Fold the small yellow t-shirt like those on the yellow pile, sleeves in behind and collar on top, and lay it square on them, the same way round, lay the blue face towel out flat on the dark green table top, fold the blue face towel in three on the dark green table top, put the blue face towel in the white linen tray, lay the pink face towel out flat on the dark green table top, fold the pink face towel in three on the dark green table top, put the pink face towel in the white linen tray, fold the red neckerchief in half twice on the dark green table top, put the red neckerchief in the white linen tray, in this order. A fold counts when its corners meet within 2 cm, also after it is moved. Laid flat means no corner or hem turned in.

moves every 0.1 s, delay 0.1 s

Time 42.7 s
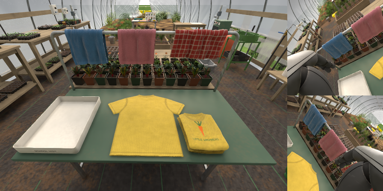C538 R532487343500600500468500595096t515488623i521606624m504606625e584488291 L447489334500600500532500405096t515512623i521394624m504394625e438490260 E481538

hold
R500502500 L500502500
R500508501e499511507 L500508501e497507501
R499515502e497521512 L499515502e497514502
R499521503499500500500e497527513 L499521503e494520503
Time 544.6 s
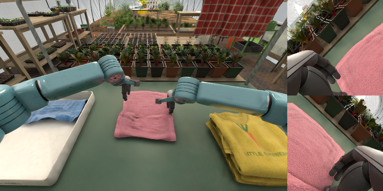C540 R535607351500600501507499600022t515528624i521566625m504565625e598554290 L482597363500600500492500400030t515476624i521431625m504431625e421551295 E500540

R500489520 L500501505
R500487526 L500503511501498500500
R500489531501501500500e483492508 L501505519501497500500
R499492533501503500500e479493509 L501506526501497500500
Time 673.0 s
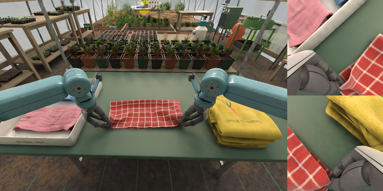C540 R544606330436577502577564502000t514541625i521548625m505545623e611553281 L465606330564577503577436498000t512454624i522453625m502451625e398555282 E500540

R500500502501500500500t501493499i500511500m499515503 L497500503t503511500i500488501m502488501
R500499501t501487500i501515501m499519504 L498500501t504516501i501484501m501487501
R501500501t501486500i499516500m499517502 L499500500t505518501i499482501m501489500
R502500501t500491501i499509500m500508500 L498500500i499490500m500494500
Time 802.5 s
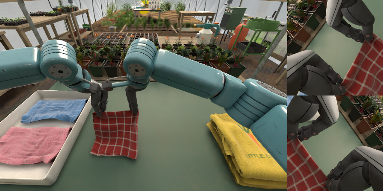C540 R494583326507597477473524593000t515539624i522549625m504550624e567550298 L464583324493597477473476407000t516463625i522449626m505452625e395534281 E500540

R500479492505499501500e505486500 L500478492505501499500
R500480492505500502500e506484500 L500480492504501499500
R500479492505500502500e507479499 L500479492505500498500
R501480491505500501500e505482499 L500480491505500498500
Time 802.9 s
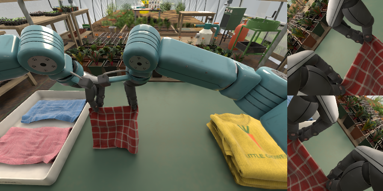C540 R494574323505599485472516595000t515539624i522549625m504550624e569543299 L464574321495599484471483406000t516463625i522449626m505452625e392530278 E500540

R500480491505500501500e503485499 L500480491505500499500
R500480491505500501500e505482498 L500480491505500499500
R500479492505500502500e505477497 L500479492505500498500
R500479493505500502500e504481497 L500479493505500498500
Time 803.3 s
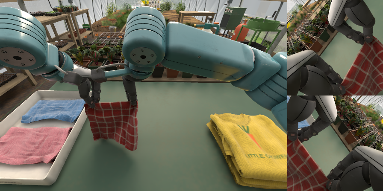C540 R494565320503600492471508595000t514539624i522549625m504550624e571535298 L464565318497600492471492405000t516463625i522449626m505452625e390527275 E500540

R500480494505500502500e501487498 L500480494505500498500
R500480495505500501500e501488498 L500481495505500499500
R501482495505500501500e504483496 L500482495504500499500
R500485496504500501500e504481495 L500485496504500499500
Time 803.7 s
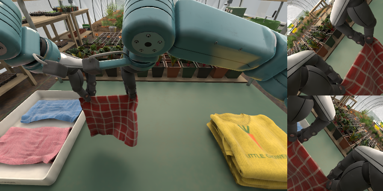C540 R494556317501600500471500596000t514539624i521549625m504550624e572528297 L464556315499600500471500404000t516463625i522449626m505452625e388524272 E500540

R500490498502500501500e502486496 L500490498503500499500
R500496499 L500496499
R500499500 L500499500
hold
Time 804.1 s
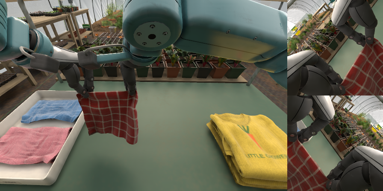C540 R494553317499600503471497596000t514539624i521549625m504550624e573522295 L464553314501600503471503404000t516463625i522449626m505452625e388522271 E500540

hold
hold
R500500500501500500500
hold
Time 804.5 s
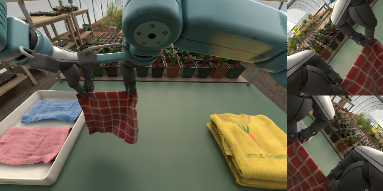C540 R494553317499600503471497596000t514539624i521549625m504550624e573522295 L464553314501600503471503404000t516463625i522449626m505452625e388522271 E500540

hold
hold
hold
hold
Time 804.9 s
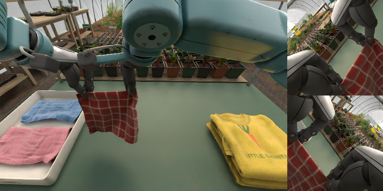C540 R494553317499600504471496596000t514539624i521549625m504550624e573522295 L464553314501600503471503404000t516463625i522449626m505452625e388522271 E500540

hold
hold
hold
hold
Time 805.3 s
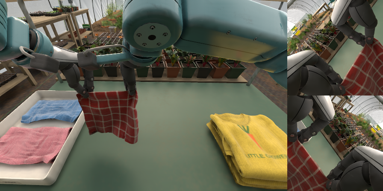C540 R494553317499600504471496596000t514539624i521549625m504550624e573522295 L464553314501600503471503404000t516463625i522449626m505452625e388522271 E500540

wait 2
B500503500
B498511500
B497522500
B496533500
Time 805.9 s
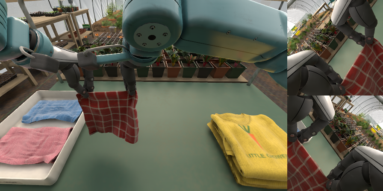C540 R494553317499600504471496596000t514539624i521549625m504550624e573522295 L464553314500600503471503404000t516463625i522449626m505452625e387522270 E500540

B494543500
B493551500
B492557500
B492561500
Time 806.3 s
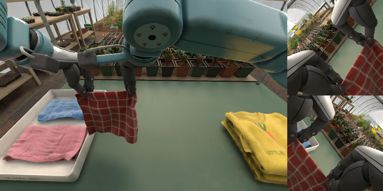C540 R494553317499600504471496596000t514539624i521549625m504550624e573522295 L464553314500600503471503404000t516463625i522449626m505452625e388522271 E500540

B492563500
B491564501
B491563501
B492559500
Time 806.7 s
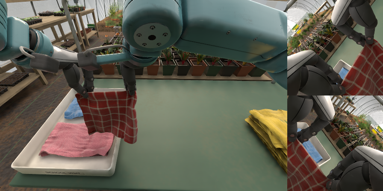C540 R494553317499600504471496596000t514539624i521549625m504550624e573522295 L464553314500600503471503404000t516463625i522449626m505452625e388522271 E500540

B493554500
B494547500
B495538500
B496528500
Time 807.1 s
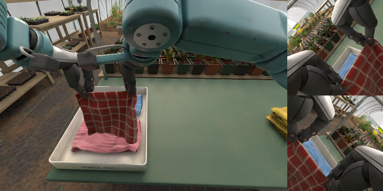C540 R494553317500600504471496596000t514539624i521549625m504550624e574522295 L464553314501600503471503404000t516463625i522449626m505452625e388522271 E500540

B497518500
B499508500
hold
hold
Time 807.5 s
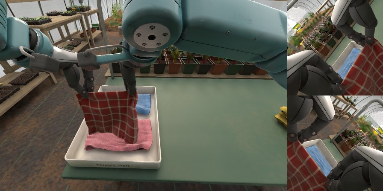C540 R494553317500600504471496596000t514539624i521549625m504550624e574522295 L465553315501600503471503404000t516463625i522449626m505452625e388523271 E500540

hold
hold
hold
hold
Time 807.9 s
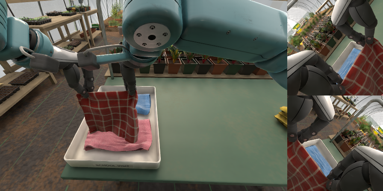C540 R494553317499600504471496596000t514539624i521549625m504550624e573522295 L464553314501600503471503404000t516463625i522449626m505452625e388522271 E500540

hold
hold
hold
hold
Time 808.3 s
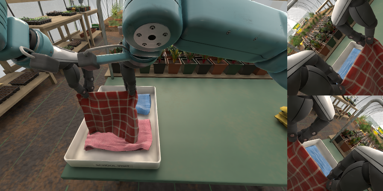C540 R494553317499600504471496596000t514539624i521549625m504550624e573522295 L464553314501600503471503404000t516463625i522449626m505452625e388522271 E500540

hold
hold
hold
hold
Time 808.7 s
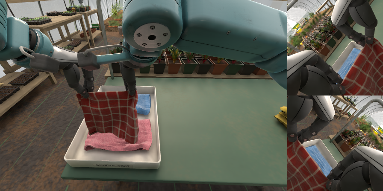C540 R494553317499600504471496596000t514539624i521549625m504550624e573522295 L464553314501600503471503404000t516463625i522449626m505452625e388522271 E500540

hold
hold
hold
hold
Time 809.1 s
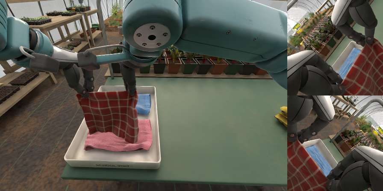C540 R494553317499600504471496596000t514539624i521549625m504550624e573522295 L464553314501600503471503404000t516463625i522449626m505452625e388522271 E500540

hold
R500503501 L500503501
R500506502499500500500 L500506502
R500509503 L500509503499500500500
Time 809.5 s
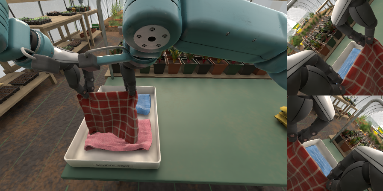C540 R494554317499600504471496596000t514539624i521549625m504550624e573523295 L464554315501600503471503404000t516463625i522449626m505452625e388523271 E500540

R500511503499500500500 L500511504
R500512504498500500500 L500511504498501500500
R500511505 L500511504
R500511506498500499500 L500511505499500501500
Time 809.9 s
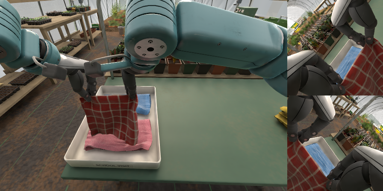C540 R494558318499600501471499596000t514539624i521549625m504550624e574525296 L464558316500600501470501404000t516463625i522449626m505452625e388525272 E500540

R500511506498500499500 L500511506498500501500
R500511506498500500500 L500511506
R500511506498500500500 L500511506498500500500
R500511507498500499500 L500511507498500501500
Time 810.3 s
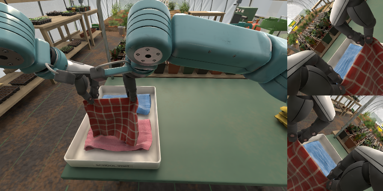C540 R494563321500600498471502596000t514539624i521549625m504550624e574528297 L464563319500600498470498405000t516463625i522449626m505452625e388527273 E500540

R500510508498500499500 L500510508498500501500
R500509508498500499500 L500509509498500501500
R500508509498500499500 L500508509498500501500
R500507510498500500500 L500507510498500500500
